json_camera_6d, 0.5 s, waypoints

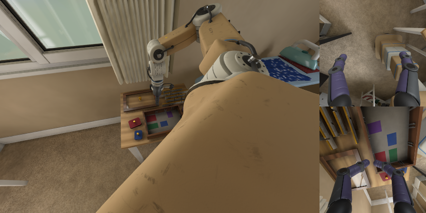R -13 -28 668, 0 63 78, -4 78 -63, 8, tips 0 -16 144, 0 9 143. L -419 322 177, 0 59 81, 53 -68 50, 126, tips 0 75 146, 0 -74 147. Base. Head -58 54. Camera 654, 0 -59 -81
{"right": {"position": [-0.013, -0.028, 0.668], "rotation": [0.999, 0.035, -0.025, -0.043, 0.776, -0.629], "gripper": 0.008, "thumb": [0.000, -0.016, 0.144], "index": [0.000, 0.009, 0.143]}, "left": {"position": [-0.419, 0.322, 0.177], "rotation": [-0.849, -0.427, 0.312, 0.529, -0.684, 0.501], "gripper": 0.126, "thumb": [0.000, 0.075, 0.146], "index": [0.000, -0.074, 0.147]}, "base": [0.000, 0.000, 0.000], "head": [-1.012, 0.937]}

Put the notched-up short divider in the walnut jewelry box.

{"right": {"position": [0.090, -0.084, 0.731], "rotation": [0.986, -0.134, 0.098, 0.165, 0.756, -0.633], "gripper": 0.023, "thumb": [0.000, -0.021, 0.146], "index": [0.000, 0.020, 0.147]}, "left": {"position": [-0.419, 0.321, 0.177], "rotation": [-0.849, -0.428, 0.312, 0.529, -0.684, 0.502], "gripper": 0.126, "thumb": [0.000, 0.075, 0.146], "index": [0.000, -0.074, 0.147]}, "base": [0.000, 0.000, 0.001], "head": [-1.011, 0.937]}
